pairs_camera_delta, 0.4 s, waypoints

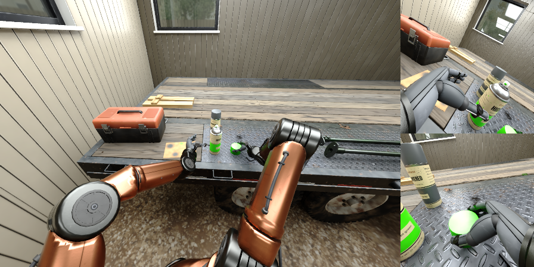R 223 87 832, -71 22 67, 50 -51 70, 59, tips 13 4 104, 18 75 105, 3 77 105, -11 75 102. L 4 34 694, 73 -22 65, 67 44 -60, 81, tips 12 11 103, 18 -89 104, 3 -89 105, -11 -90 102. Camera 1418, 0 -81 -59

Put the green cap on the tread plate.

R: position x=+0 y=+1 z=+0 rotation rx=-0.2 ry=+0.0 rz=+0.0 grip=+22 thumb thumb_x=-1 thumb_y=-17 thumb_z=-2 index index_x=-1 index_y=+16 index_z=-2 middle middle_x=+0 middle_y=+14 middle_z=+0 ring ring_x=+0 ring_y=+15 ring_z=+0 | L: position x=+0 y=+0 z=+0 thumb thumb_x=+1 thumb_y=+0 thumb_z=+0 index index_x=+0 index_y=+0 index_z=+0 middle middle_x=+0 middle_y=-1 middle_z=+0 ring ring_x=+0 ring_y=+0 ring_z=+0
